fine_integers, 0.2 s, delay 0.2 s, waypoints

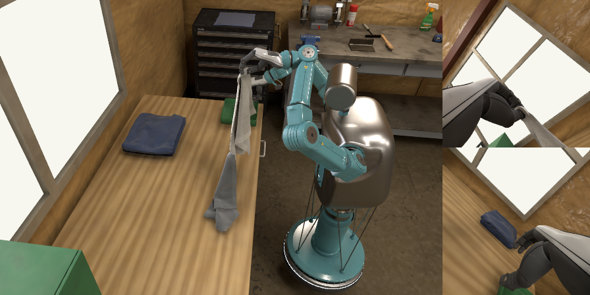R 523 -235 1082, 26 0 -97, 97 0 26, 59, tips 15 10 125, 21 84 125, 4 84 126. L 525 136 1415, 71 11 -69, -69 -11 -72, 0, tips 17 -42 123, 22 -54 125, 5 -52 123. Base. Camera 447 1241 1979, 11 -76 -64, -99 -15 1
52256,-23481,108217,20838,20819,2750,5946,1475,955,12466,2133,8416,12528,408,8387,12570,52549,13633,141488,-18667,15836,-6761,0,1680,-4188,12345,2186,-5418,12501,529,-5233,12309,0,0,0

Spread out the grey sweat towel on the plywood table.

52245,-23476,108223,20748,20930,2743,5954,1486,986,12463,2128,8357,12528,412,8383,12575,51832,8275,135708,-19830,16792,-5528,0,2050,-7656,10329,1884,-3018,11220,515,-4382,11833,-1,67,0
